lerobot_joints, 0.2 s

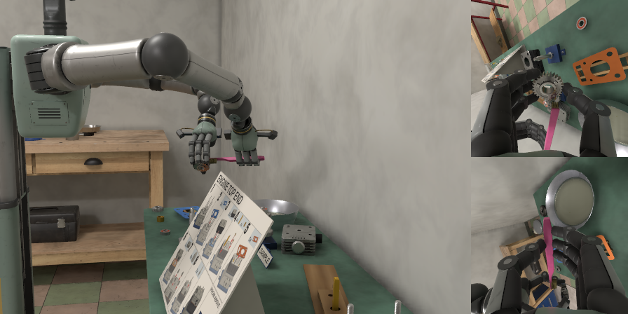R joints 99 45 -111 103 -28 7 -99, 616 -50 239, 30 65 -70, -20 -67 -72, 7, tips 0 -14 144, 23 11 145, 0 11 145, -23 11 146. L joints 83 40 -90 105 -53 21 47, 473 -4 213, -18 -66 -73, 31 66 -68, 44, tips 0 29 145, 23 -23 145, 0 -33 147, -23 -25 145. Torso joints 783. Base. Camera 281 -1614 512, 18 97 -17, 98 -18 1
{"right_j1.pos": 99.5, "right_j2.pos": 44.6, "right_j3.pos": -111.2, "right_j4.pos": 103.3, "right_j5.pos": -28.3, "right_j6.pos": 7.5, "right_j7.pos": -98.5, "right_grip.pos": 5, "right_thumb_x.pos": 0.0, "right_thumb_y.pos": -13.8, "right_thumb_z.pos": 144.0, "right_index_x.pos": 23.0, "right_index_y.pos": 10.9, "right_index_z.pos": 144.8, "right_middle_x.pos": 0.0, "right_middle_y.pos": 10.9, "right_middle_z.pos": 145.4, "right_ring_x.pos": -23.0, "right_ring_y.pos": 10.7, "right_ring_z.pos": 146.4, "left_j1.pos": 83.2, "left_j2.pos": 40.0, "left_j3.pos": -89.8, "left_j4.pos": 105.3, "left_j5.pos": -53.1, "left_j6.pos": 21.4, "left_j7.pos": 47.5, "left_grip.pos": 35, "left_thumb_x.pos": 0.0, "left_thumb_y.pos": 28.7, "left_thumb_z.pos": 144.9, "left_index_x.pos": 23.0, "left_index_y.pos": -23.4, "left_index_z.pos": 145.1, "left_middle_x.pos": 0.0, "left_middle_y.pos": -32.6, "left_middle_z.pos": 146.7, "left_ring_x.pos": -23.0, "left_ring_y.pos": -24.6, "left_ring_z.pos": 145.0, "t1.pos": 783.2, "forward.pos": 0.0, "left.pos": 0.0, "turn_left.pos": 0.0}

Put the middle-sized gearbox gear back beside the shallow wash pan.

{"right_j1.pos": 99.3, "right_j2.pos": 42.2, "right_j3.pos": -110.7, "right_j4.pos": 95.5, "right_j5.pos": -28.8, "right_j6.pos": 12.8, "right_j7.pos": -100.6, "right_grip.pos": 0, "right_thumb_x.pos": 0.0, "right_thumb_y.pos": 19.1, "right_thumb_z.pos": 124.4, "right_index_x.pos": 23.0, "right_index_y.pos": -11.7, "right_index_z.pos": 132.7, "right_middle_x.pos": 0.0, "right_middle_y.pos": -11.4, "right_middle_z.pos": 133.7, "right_ring_x.pos": -23.0, "right_ring_y.pos": -8.3, "right_ring_z.pos": 137.3, "left_j1.pos": 83.2, "left_j2.pos": 40.1, "left_j3.pos": -89.8, "left_j4.pos": 105.3, "left_j5.pos": -53.1, "left_j6.pos": 21.4, "left_j7.pos": 47.5, "left_grip.pos": 23, "left_thumb_x.pos": 0.0, "left_thumb_y.pos": 12.1, "left_thumb_z.pos": 140.4, "left_index_x.pos": 23.0, "left_index_y.pos": -21.3, "left_index_z.pos": 144.4, "left_middle_x.pos": 0.0, "left_middle_y.pos": -15.2, "left_middle_z.pos": 142.7, "left_ring_x.pos": -23.0, "left_ring_y.pos": -17.9, "left_ring_z.pos": 143.0, "t1.pos": 783.2, "forward.pos": -0.1, "left.pos": -0.1, "turn_left.pos": 0.0}
